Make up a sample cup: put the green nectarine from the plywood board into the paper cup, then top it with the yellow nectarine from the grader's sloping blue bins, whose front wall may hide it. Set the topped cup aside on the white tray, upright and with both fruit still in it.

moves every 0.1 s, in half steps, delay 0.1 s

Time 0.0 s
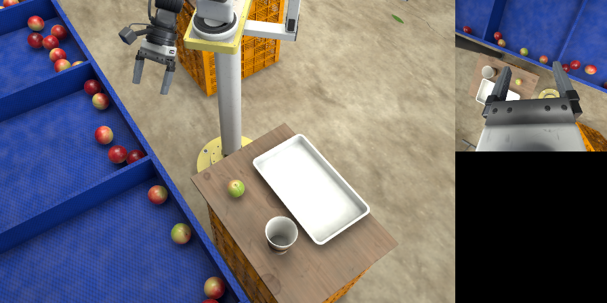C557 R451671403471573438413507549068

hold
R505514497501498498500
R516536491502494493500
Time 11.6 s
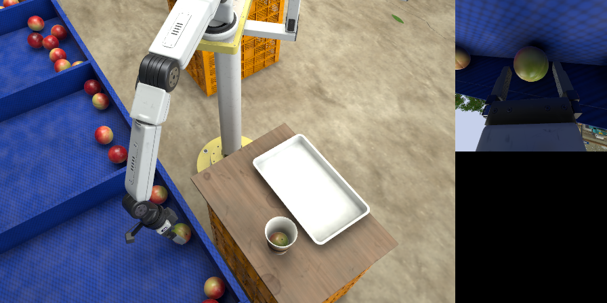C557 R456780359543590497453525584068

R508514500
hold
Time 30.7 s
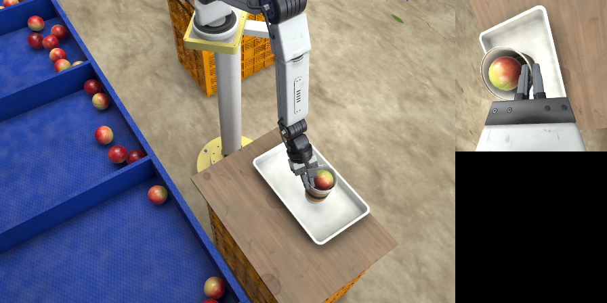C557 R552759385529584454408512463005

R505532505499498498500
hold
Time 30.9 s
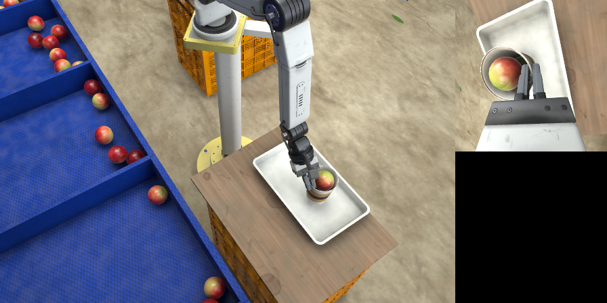C557 R554763386530584454408512462005

hold
R500498500
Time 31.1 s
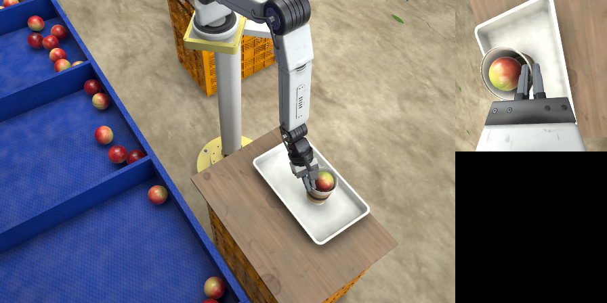C557 R554764386530584454409512461005

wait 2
R500506500
R500512500502500499500
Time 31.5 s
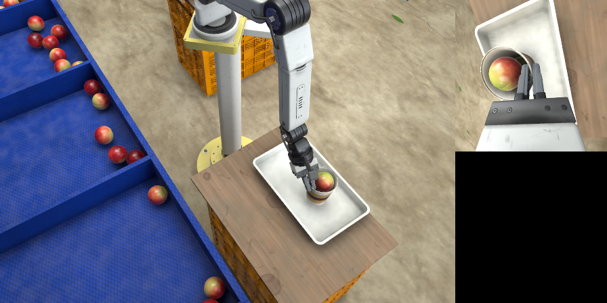C557 R554764386530584454408512462005

R500514500
R500512500
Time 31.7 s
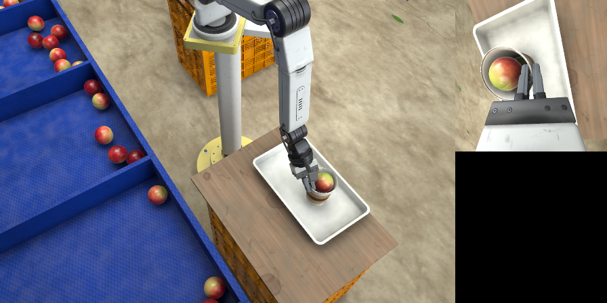C557 R554766386530584455408512462005

R498508501
hold
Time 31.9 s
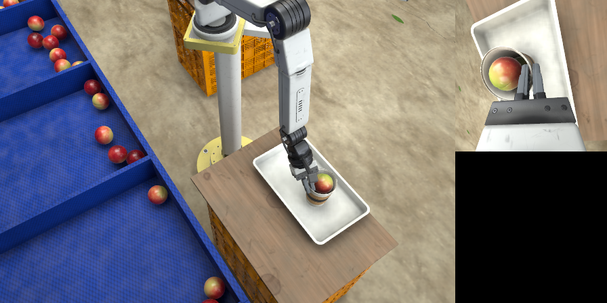C557 R554767386530584455408512462005

hold
R501500502
hold
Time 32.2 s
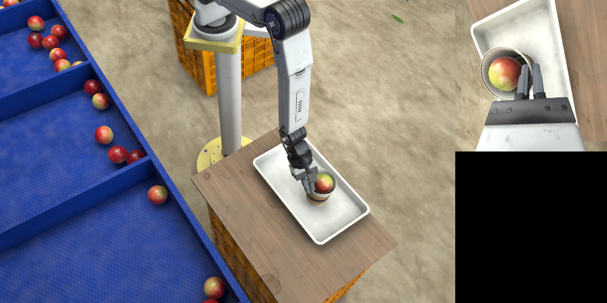C557 R553767386530584455408512462005

R501502502501500502510
R500502500501500502507
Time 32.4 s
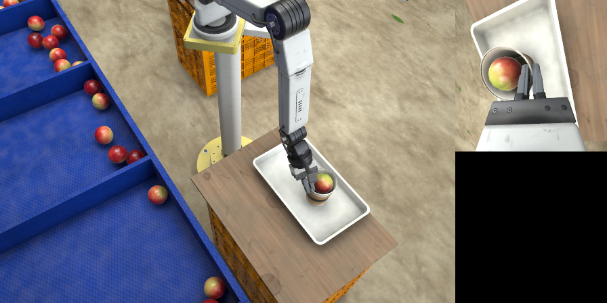C557 R553767386530584455408512462005

R500500500500500500500
R500500500
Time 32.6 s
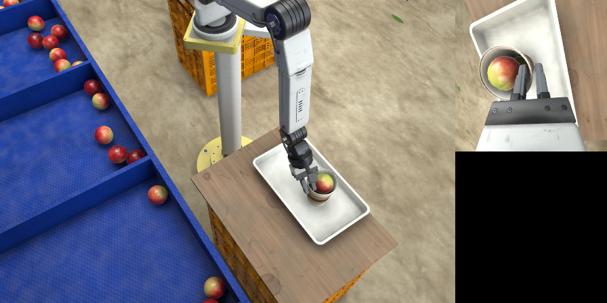C557 R553767386530584455408512462012

R500494500
R498484499
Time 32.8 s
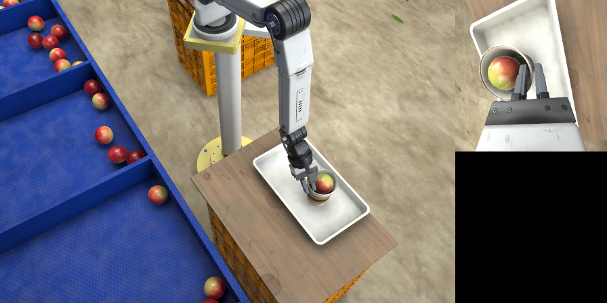C557 R553767386530584455408512462012

R495470497498502499500
R495458495
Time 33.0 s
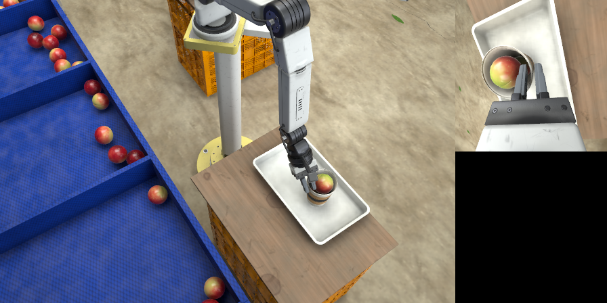C557 R553765386530584455408512462012

R495456497498502499500
R495460497498500499500
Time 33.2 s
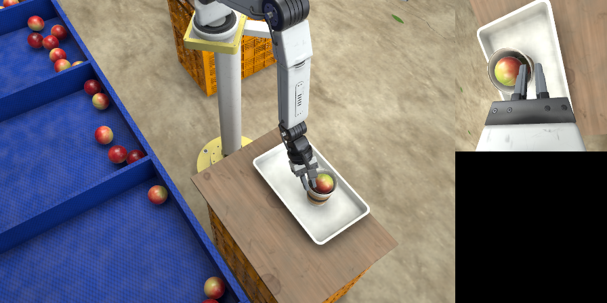C557 R553760386530583454408512462012

R498474499498500499500
R499488498
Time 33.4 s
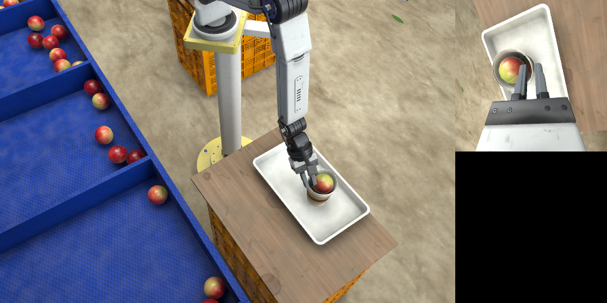C557 R552757385530583453408512462012

hold
hold
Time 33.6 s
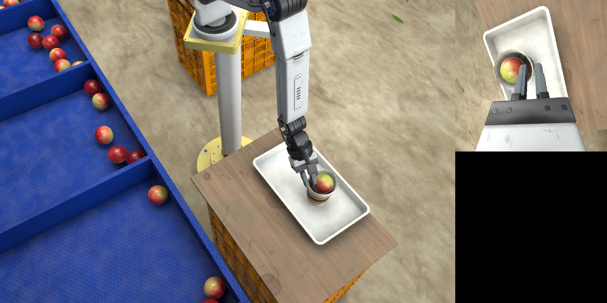C557 R552756385531583453408512462012

R491486513500500500540
R481468528499500498540
R472452543498500499540
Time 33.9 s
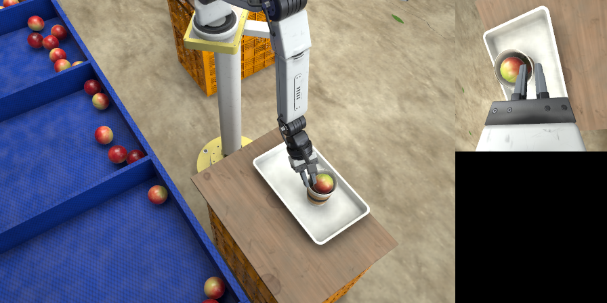C557 R551755386531583453408512462021

R468446550498500499526
R471450545498500499500
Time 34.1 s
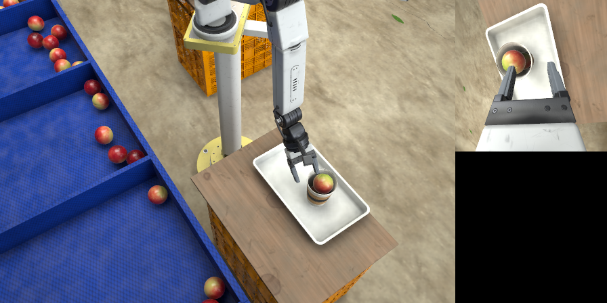C557 R549750391531582452408513462060

R478464533498500499500
R488482518
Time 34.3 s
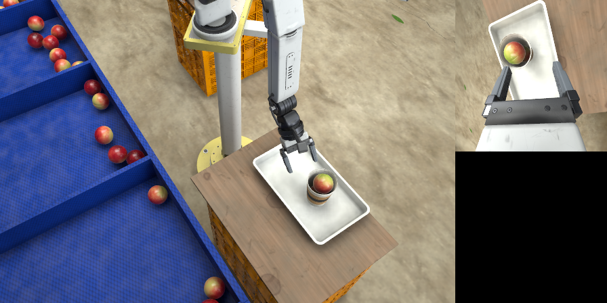C557 R545744396532581451408513462068

hold
hold
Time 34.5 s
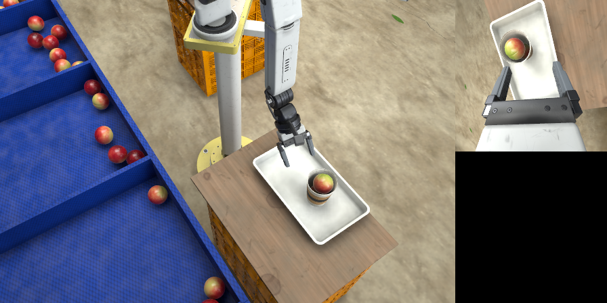C557 R544742398532581451408513462068

R500500500
hold
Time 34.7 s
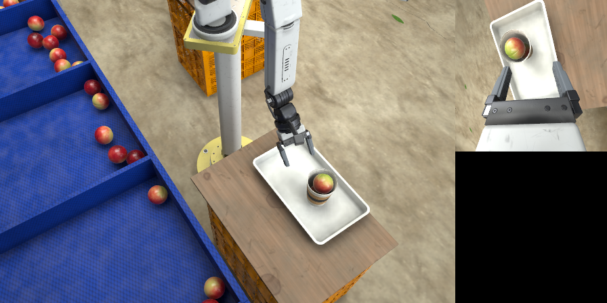C557 R544742398532581451408513462068

hold
hold
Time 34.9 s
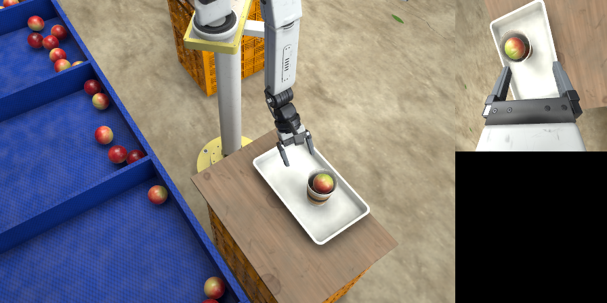C557 R544742398532581451408513462068

hold
hold
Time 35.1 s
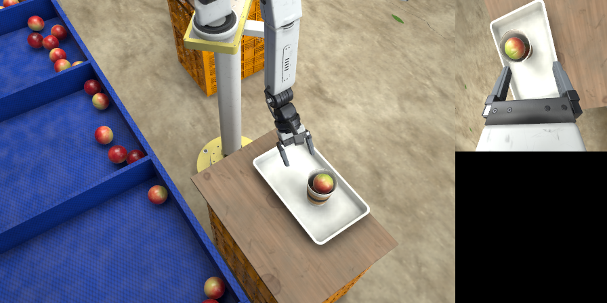C557 R544742398532581451408513462068

hold
hold
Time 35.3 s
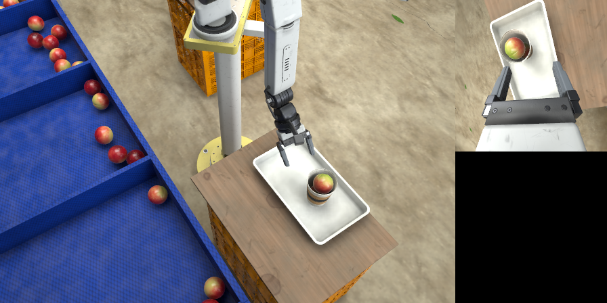C557 R544742398532581451408513462068

done
